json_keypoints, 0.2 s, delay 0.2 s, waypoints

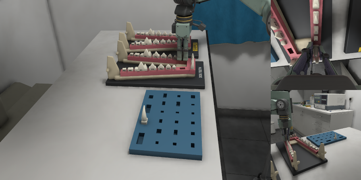R 581 -79 76, 0 0 -100, -18 -98 0, 17. Camera 599 960 538, 16 -84 -52, -99 -15 -7
{"arm": {"points": [580.9, -79.1, 195.7, 584.3, -61.0, 75.7, 577.6, -97.7, 75.7]}}

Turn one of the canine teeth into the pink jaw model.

{"arm": {"points": [581.2, -79.5, 195.9, 585.5, -56.1, 75.9, 576.4, -102.8, 75.9]}}
